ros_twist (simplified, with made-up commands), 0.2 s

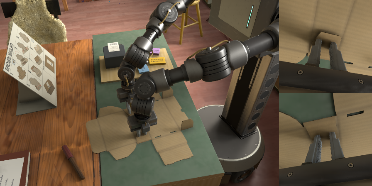R 637 14 780, 3 17 -98, -99 10 -1, 18. L 654 151 780, -1 -17 -99, -100 10 0, 18. Base. Camera 927 797 1670, -28 -67 -69, -90 42 -4

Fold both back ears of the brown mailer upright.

right_twist: {linear: {x: 0.000, y: 0.000, z: 0.000}, angular: {x: 0.00, y: 0.00, z: 0.00}}
right_gripper: {position: 0.019}
left_twist: {linear: {x: 0.000, y: 0.000, z: 0.000}, angular: {x: 0.00, y: 0.00, z: 0.00}}
left_gripper: {position: 0.019}
cmd_vel: {linear: {x: 0.000, y: 0.000}, angular: {z: 0.00}}
